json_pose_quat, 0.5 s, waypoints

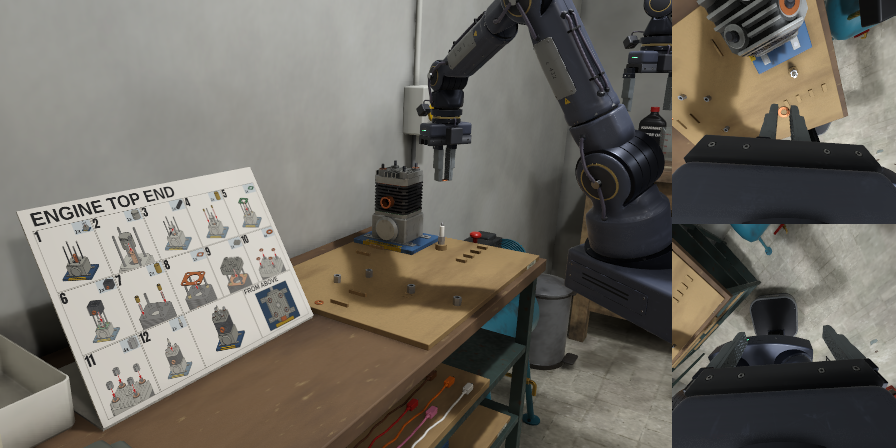R 340 -125 1210, 0 0 -100, 0 -100 0, 110. L 431 346 1053, 0 0 -100, 11 -99 0, 16. Base. Camera -724 959 1298, 92 -28 -27, -29 -96 0
{"right": {"position": [0.340, -0.125, 1.210], "rotation": [0.000, 1.000, 0.000, -0.001], "gripper": 0.110}, "left": {"position": [0.431, 0.346, 1.053], "rotation": [0.001, 0.999, 0.054, -0.002], "gripper": 0.016}, "base": [0.000, 0.000, 0.000]}

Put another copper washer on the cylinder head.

{"right": {"position": [0.341, -0.125, 1.209]}, "left": {"position": [0.501, 0.406, 1.090], "rotation": [0.000, 0.999, 0.054, -0.002], "gripper": 0.013}}
